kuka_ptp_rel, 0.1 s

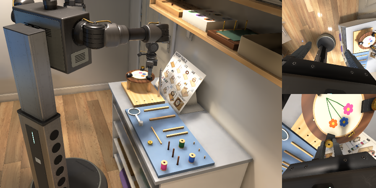R joints 86 29 -106 76 -71 1 26, 587 -275 161, 0 1 -100, 93 37 0, 25. L joints 143 31 -117 122 -69 39 -157, 420 222 499, 0 0 -100, 42 -91 0, 110. Torso joints 849. Base. Camera -809 -1057 930, 74 45 -50, 54 -84 5

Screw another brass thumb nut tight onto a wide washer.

R: PTP_REL {A1 -0.14, A2 0.10, A3 0.83, A4 0.20, A5 -0.75, A6 -0.61, A7 11.97}
R: GRIP(0.0)
L: PTP_REL {A1 0.24, A2 -0.05, A3 0.04, A4 -0.18, A5 -0.13, A6 0.33, A7 -0.15}
SET_torso({t1 -2.1})
